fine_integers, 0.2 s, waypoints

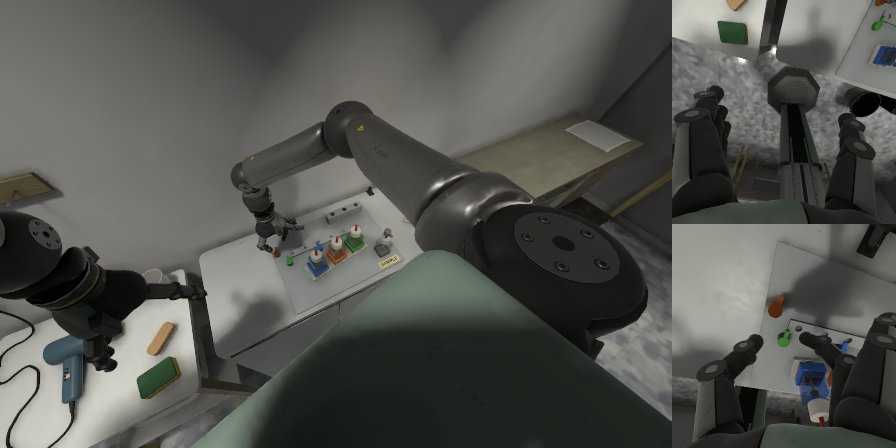R 588 -168 99, -1 -3 -100, 16 -99 3, 42, tips 0 -34 145, 23 99 132, 0 26 147, -23 98 133. L 392 125 381, 0 0 -100, 0 -100 0, 126, tips 0 76 145, 23 -74 147, 0 -74 147, -23 -74 147. Base. Head -39 53. Camera 114 -47 803, 46 -38 -80, -63 -78 0
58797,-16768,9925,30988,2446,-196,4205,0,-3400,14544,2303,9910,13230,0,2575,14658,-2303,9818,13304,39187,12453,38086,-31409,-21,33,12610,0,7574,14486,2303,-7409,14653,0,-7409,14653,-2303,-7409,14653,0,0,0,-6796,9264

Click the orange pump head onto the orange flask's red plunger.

59812,-15740,7507,30983,3179,-103,2623,0,-2950,14394,2303,10218,12962,0,1914,14461,-2303,10223,12905,39183,12492,38081,-31418,-20,50,12610,0,7576,14485,2303,-7410,14652,0,-7410,14652,-2303,-7410,14652,-14,-20,-3,-6789,9264
